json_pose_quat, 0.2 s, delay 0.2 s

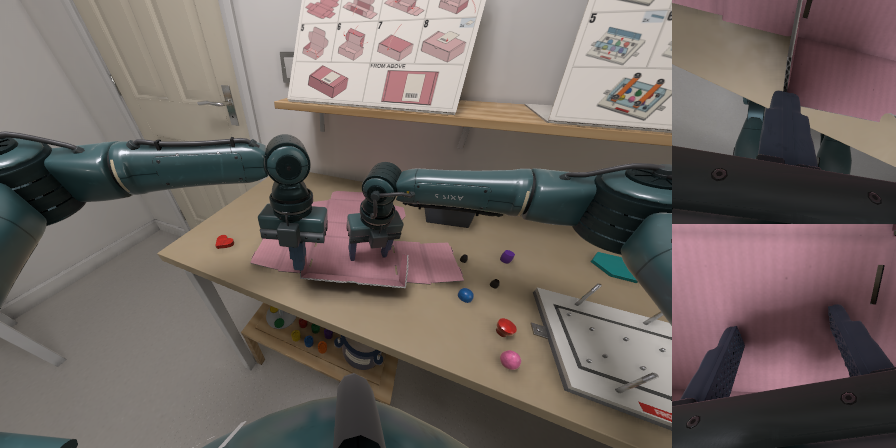R 508 -46 16, 14 3 -99, 21 -98 0, 70. L 412 101 76, -6 0 -100, -4 -100 0, 0. Base. Camera 113 6 412, 79 6 -61, 7 -100 0
{"right": {"position": [0.508, -0.046, 0.016], "rotation": [0.006, -0.992, -0.105, -0.072], "gripper": 0.070}, "left": {"position": [0.412, 0.101, 0.076], "rotation": [0.002, -0.999, 0.020, 0.032], "gripper": 0.000}, "base": [0.000, 0.000, 0.000]}

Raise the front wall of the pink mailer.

{"right": {"position": [0.509, -0.047, 0.001], "rotation": [0.001, -0.992, -0.108, -0.072], "gripper": 0.071}, "left": {"position": [0.456, 0.099, 0.078], "rotation": [0.003, -0.998, 0.020, 0.056]}}
